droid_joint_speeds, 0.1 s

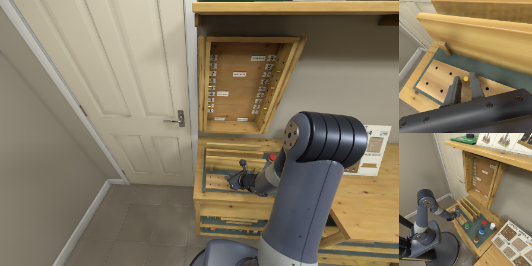R joints -2 38 123 -65 -34 -155, 451 125 905, 48 52 -71, 74 -68 1, 19. Torso joints 528. Base. Camera 23 176 1563, 73 20 -65, 26 -97 0

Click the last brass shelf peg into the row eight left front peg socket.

[-0.10, 0.18, -0.09, 0.20, 0.00, -0.14, 1.00, 0.000, 0.000, 0.000, 0.00]
